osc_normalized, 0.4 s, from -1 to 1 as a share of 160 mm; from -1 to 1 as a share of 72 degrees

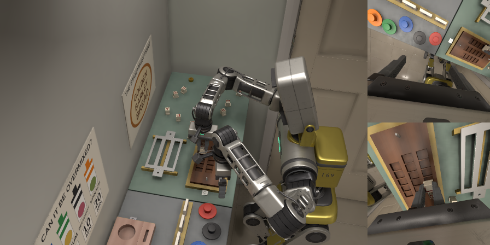R 404 -54 76, 0 0 -100, 99 -11 0, 19. L 325 229 243, 0 0 -100, 7 -100 0, 110. Base. Camera 345 1084 1382, 8 -70 -71, -99 -10 -2

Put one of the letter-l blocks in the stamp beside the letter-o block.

[0.006, 0.000, -0.042, 0.000, 0.000, 0.000, 1.00, 0.000, 0.000, 0.000, 0.000, 0.000, 0.000, -1.00, 0.000, 0.000, 0.000]
